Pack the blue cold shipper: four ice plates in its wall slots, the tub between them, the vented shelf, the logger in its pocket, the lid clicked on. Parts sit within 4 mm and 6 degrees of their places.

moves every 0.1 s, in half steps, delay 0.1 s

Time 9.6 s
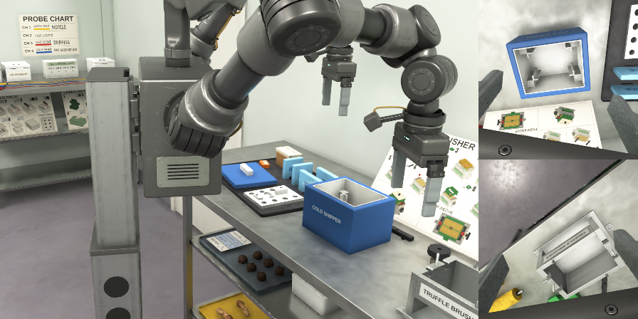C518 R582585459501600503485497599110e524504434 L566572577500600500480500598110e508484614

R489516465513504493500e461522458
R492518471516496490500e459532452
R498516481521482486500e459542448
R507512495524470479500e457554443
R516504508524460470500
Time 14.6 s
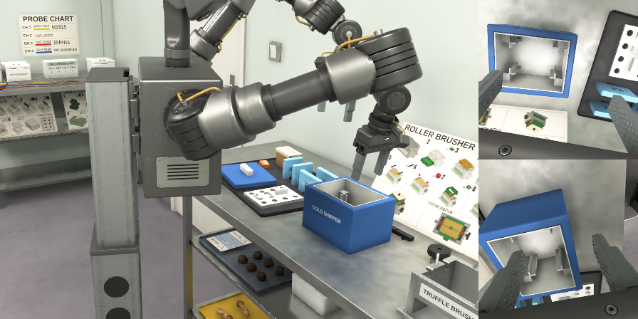C518 R585609548488598517416500446062e570526479 L569580590491599494451501587106e515488624

R499526502 L508560594485436517462e547574642
L504560594484436514467e530584650
L500560594483438512500e509590650
L495564594482438509491e489588647
L491566594480436508500e465584639
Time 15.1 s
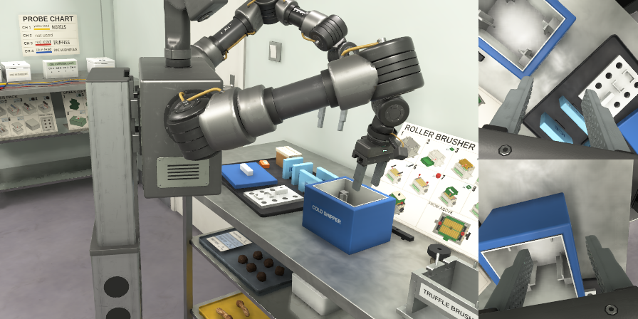C518 R585614548488598517416500446056e571530479 L571594612486596475413500550052e524508660

L485566591479438505500e449594636
L477568589480438503500e430598630
L473568589480440499500
L472570587481442497500
L472574582481444497500
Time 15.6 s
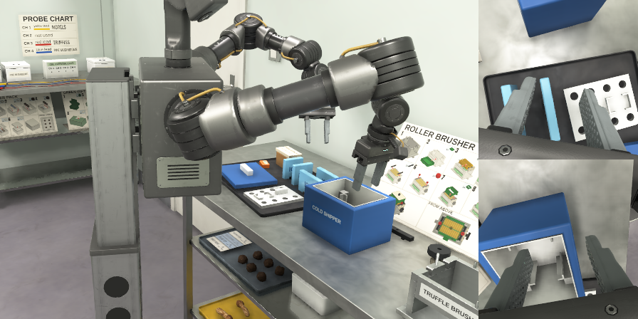C518 R585614548488598517416500446056e571530479 L567613637503589454400500494047e509532696

L475578568484452496500e409592568
L480578553489464495500e430578545
L488566532495478497500e465554520
L498548513
L502524501
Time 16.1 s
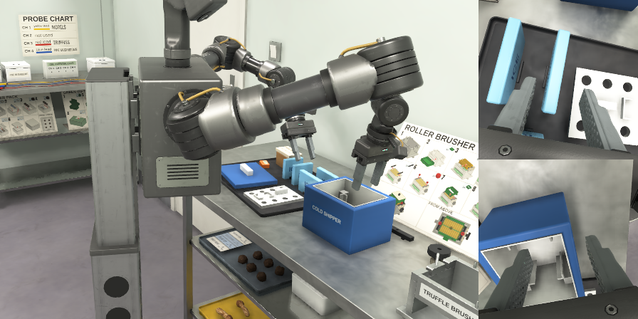C518 R585614548488598517416500446056e571530479 L561634653525582448410500456047e490553712

hold
hold
L498500499
hold
hold
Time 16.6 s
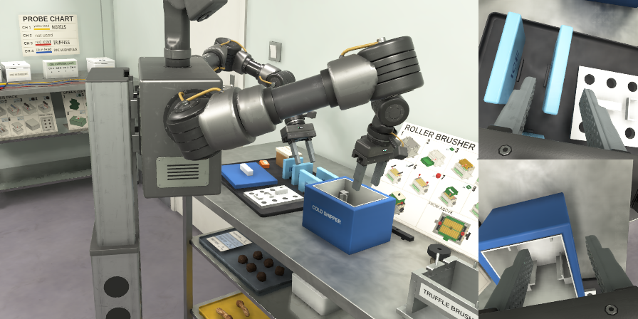C518 R585614548488598517416500446056e571530479 L561636653525582448410500456047e490555712

L503512499500500500497
L503526499500500500488
L500536500
L499538502498500499488
L500536500
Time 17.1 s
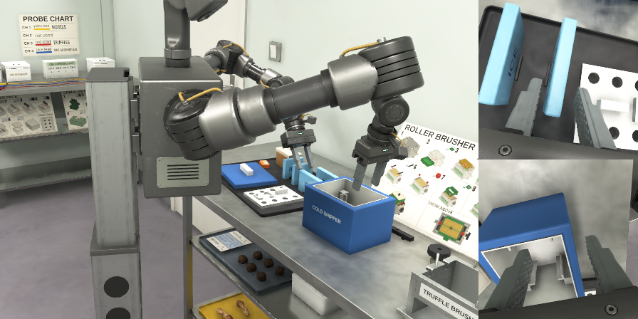C518 R585614548488598517416500446056e571530479 L562642653525582448410500457029e491557711

L500528500
L500516500
L500504500
hold
L500498500501500498472
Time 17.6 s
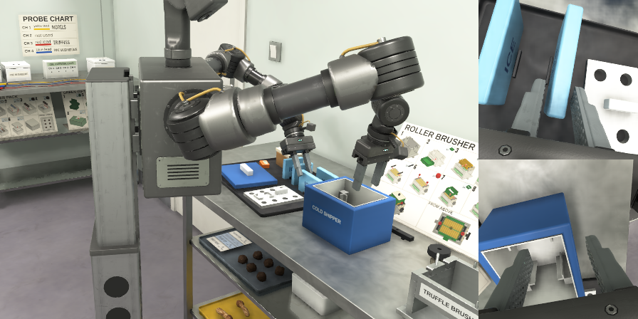C518 R585614548488598517416500446056e571530479 L562647653525582448410500457028e493560711

hold
hold
hold
hold
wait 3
L498478499
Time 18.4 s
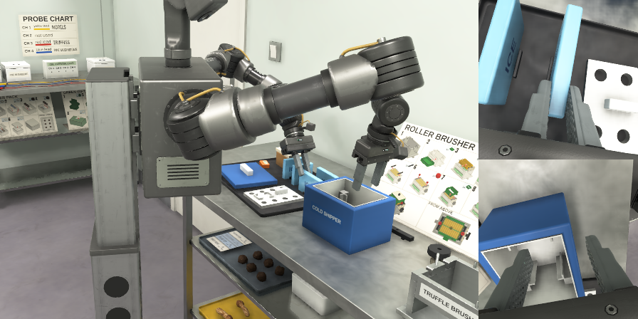C518 R585614548488598517416500446056e571530479 L562646653525582448410500457017e492560711

L501450498
L501416498e483454503
L500392496e483446498
L505378482499498502500
L512384463
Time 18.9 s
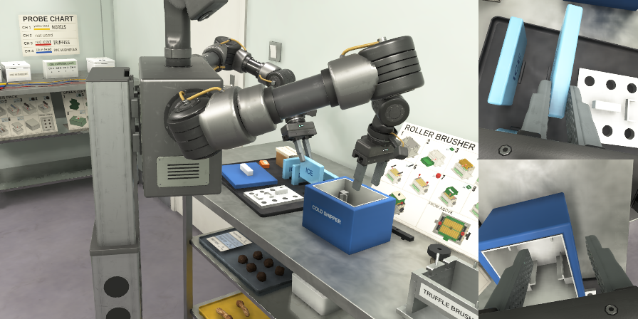C518 R585614548488598517416500446056e571530480 L562631653526582448410501457017e489552712

L525404432500498500500
L536426402500496500500
L538444385500494500500e574454455
L535454379500494500500e578456448
L525464376498494499500e576460442
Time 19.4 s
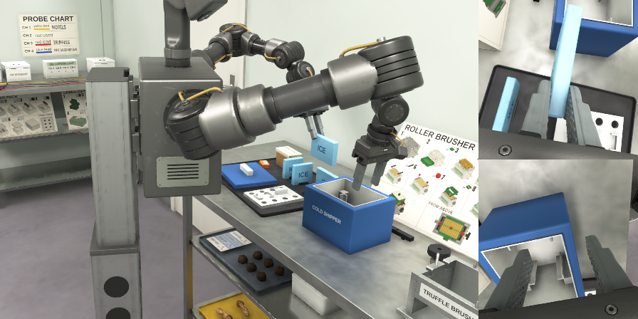C518 R585614548488598517416500446056e571530480 L568608634527582450412500453017e499539705

L513476372498494499500
L502488371498494499500
L496500370498494499500
L489508376498496499500
L484512386500496500500e567484415
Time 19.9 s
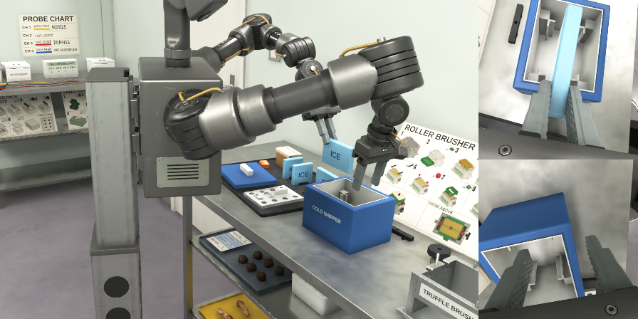C518 R585614548488598517416500446056e571530480 L571603600530582451415500448017e520531686

L484512416500496500500e549486430
L490506444e532492451
L494502472e516498477
Le504500496
hold
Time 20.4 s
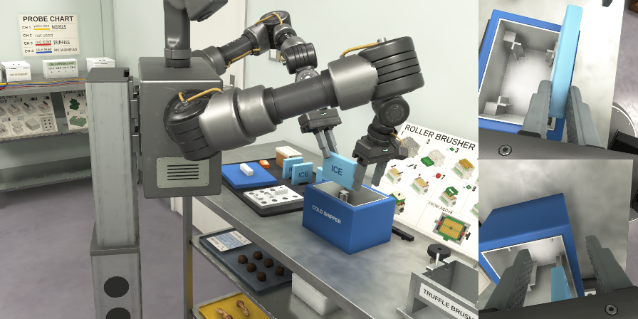C518 R585614548488598517416500446056e571530480 L568605579531582452416500446017e532529670

L499500502
L500502500
L500514500504498502500
R497500501 L499530502506498505500
R490504515 L498544499508500506500
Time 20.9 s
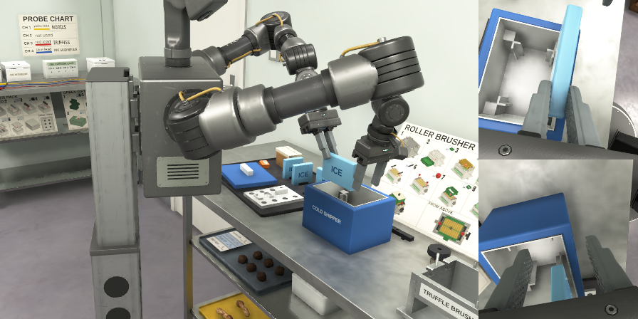C518 R585614548488598517416500446056e571530479 L568607580531583453416500446017e533529669

R479512532 L496550496508500506500
R470516545 L495548497505500503500
R466518550 L496542500e513522487
R464520553 L497532501500500500500
R465522552 L498524499
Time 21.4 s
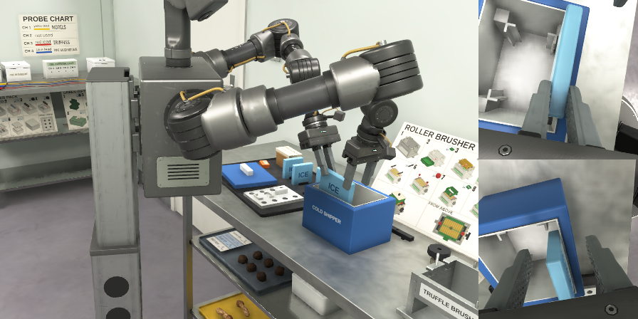C518 R580617556488598517416500446056e573532486 L568619579528586458416500445017e538535665

R473532540 L502516496498500499500
R479540528502500501500 L503512495496500498500
R487544516 L502512496493500496500
R494542508 L497516501491500495500
R498536504e505520507 L495520506489500495500
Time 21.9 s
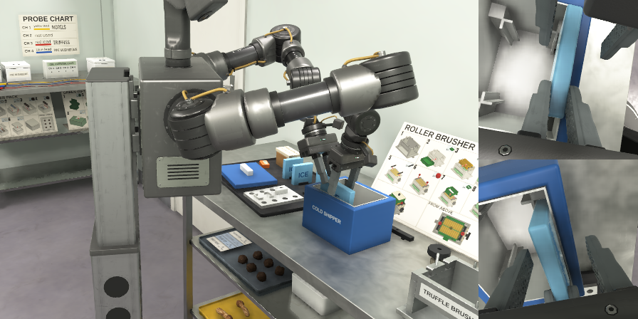C518 R573626566488598518416500446056e576538495 L568624579529585456416500445017e539540665

R498532504e504514506 L494524508489500495500
R499520502 L497516505
L499506502498500499500
hold
R499498497501500498477
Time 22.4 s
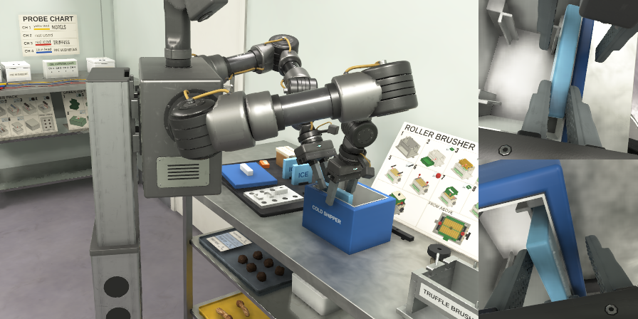C518 R573633567488598518416500446056e577542497 L567628580531581451416499445017e538547671

hold
hold
hold
hold
hold
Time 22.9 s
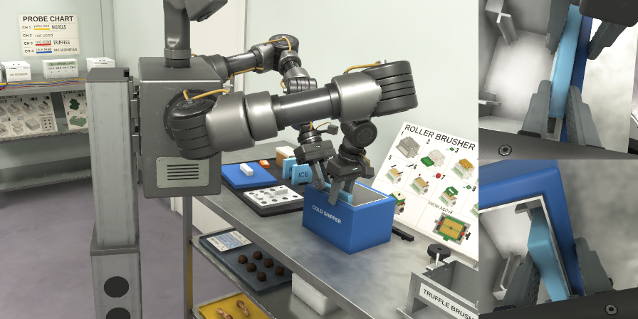C518 R573633567489598518416500446035e577542496 L567628580532581451416500446017e538547670

hold
hold
R501500503
hold
hold
L500498500500500500511
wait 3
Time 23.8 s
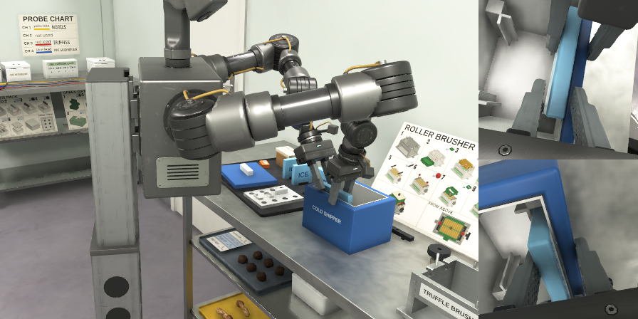C518 R573633567488598518416500446035e577542497 L567628580532581451416500446028e538546670

R501508503 L497494505
R501522503 L492482512
R501536503500500500500 L488472519
R501546503 L488468523
R501552503 L489468521
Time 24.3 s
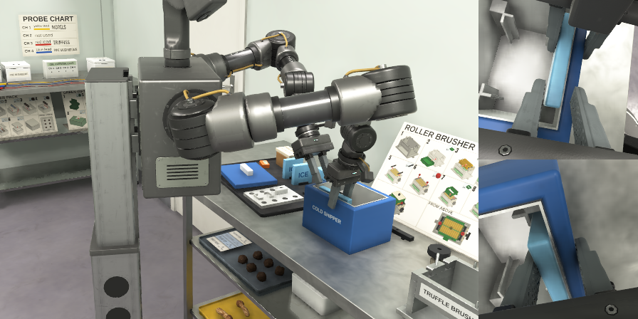C518 R573636567488598518416500446036e577544497 L565624582532581451416500445028e536544673

R502554501 L489470517
R502550501 L493478514
R502540501
R502526501 L501498503
hold
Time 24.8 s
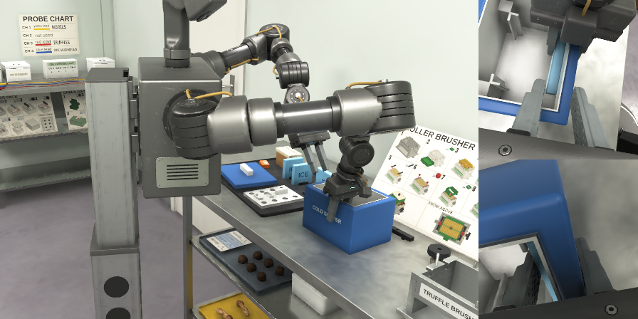C518 R573646567489598518416500446036e578552499 L563618586532581451416500446028e532539677

R502510501
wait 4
L504502502
L505502503
hold
hold
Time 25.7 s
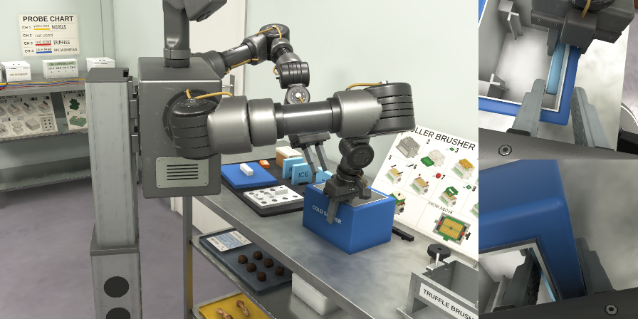C518 R573647567488598518416500446035e578553499 L563618586532581451416500446028e532539677

hold
R502508501500500500521 L511500519499500502503
L519500541499502502507
L530502569500504500500e460506549
R499498502 L537502591500504500505
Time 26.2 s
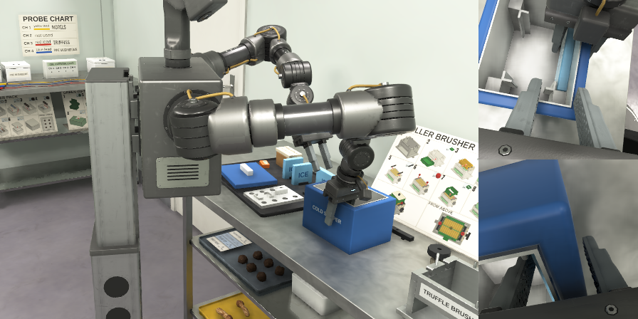C518 R573648567488598518416500446051e579553499 L565618590531581451416500446035e529540681

R497478501 L541500606500504500500
R498454499 L539502614500506500504
R498432499e492450494 L535506616500506500500
R500418500e488436492 L530510618500504500500
R500410500 L520512620503504499500
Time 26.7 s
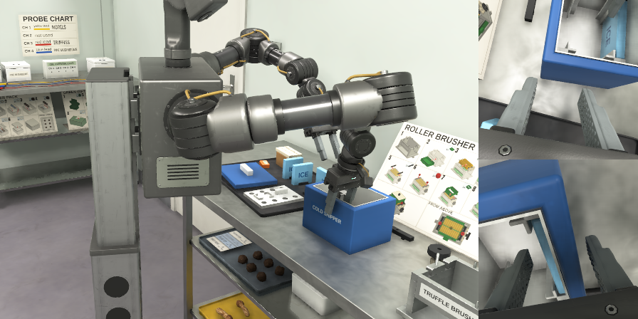C518 R573637567489598518416500446056e578547498 L577619621528581449413499450044e515544696

R504410500 L512516623503506499500
R530418497 L501520622500506500500e453512530
R562432498 L495528616500504500503e461512523
R596454497 L492542604502504501500
R615474493 L494554582502504501500
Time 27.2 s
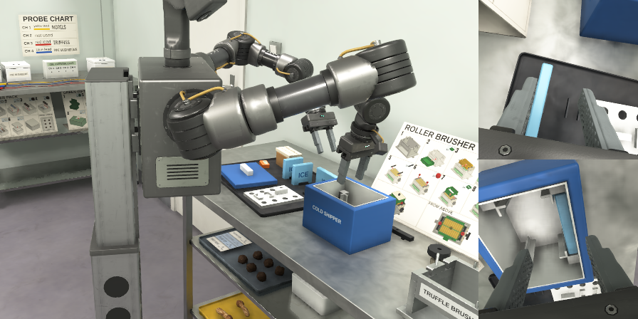C518 R582616567489598518416500446056e574533495 L578625652526581448411500454044e502548705

R622490494 L497556550
R610498495e497502555 L500546518
R585502496 L499526502
R558500496
R528502498
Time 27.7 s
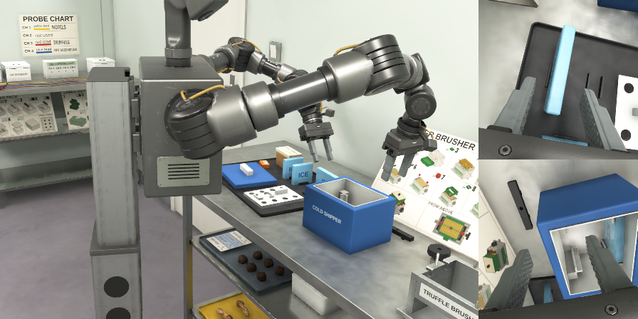C518 R607614565488598518416499446056e573532506 L578636661525582448410499456047e501553707

R510502498
L500500500
hold
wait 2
R498500499 L498498499
L496498498
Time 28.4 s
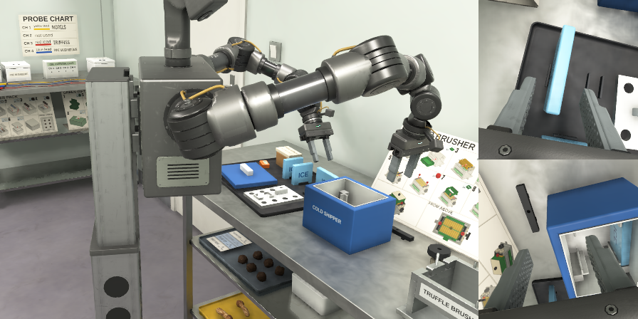C518 R611614565488598518416500446056e573533509 L578636661525582448410500456047e501554707

R498500499
hold
hold
hold
L501512498500500500497
L501526498500500500488
